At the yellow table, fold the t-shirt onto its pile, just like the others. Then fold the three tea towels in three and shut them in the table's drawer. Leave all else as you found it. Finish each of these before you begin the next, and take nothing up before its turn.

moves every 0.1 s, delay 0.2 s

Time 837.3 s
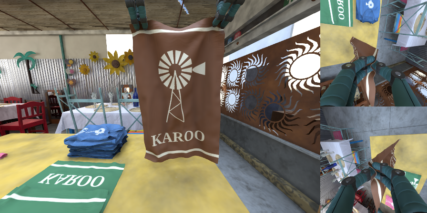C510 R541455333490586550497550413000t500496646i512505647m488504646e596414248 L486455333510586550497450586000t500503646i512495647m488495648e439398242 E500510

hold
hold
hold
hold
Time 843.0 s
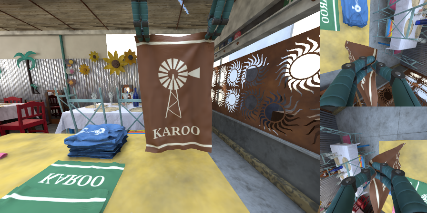C510 R543455350499581558499558419000t500496646i512505647m488504646e587415256 L485455350501581558500442581000t500503646i512495647m488495648e441407256 E500510

R500500502500500499500 Le499502503
L500500501501500500500
R500499500
hold
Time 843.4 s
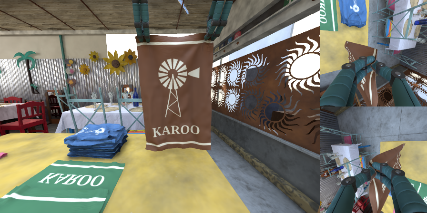C510 R543455351500581559500559419000t500496646i512505647m488504646e587415257 L485455352500581559500441581000t500503646i512495647m488495648e441408258 E500510

L500500500
hold
hold
hold
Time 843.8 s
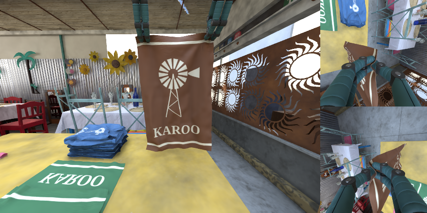C510 R543455352500581559500559419000t500496646i512505647m488504646e587415257 L485455352500581559500441581000t500503646i512495647m488495648e441408257 E500510

hold
hold
hold
hold
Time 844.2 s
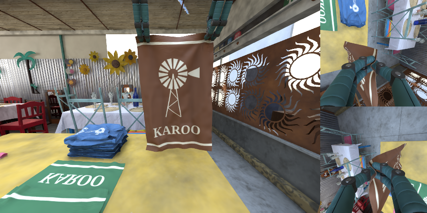C510 R543455352500581559500559419000t500496646i512505647m488504646e587415257 L485455352500581559500441581000t500503646i512495647m488495648e441408257 E500510

hold
hold
hold
hold
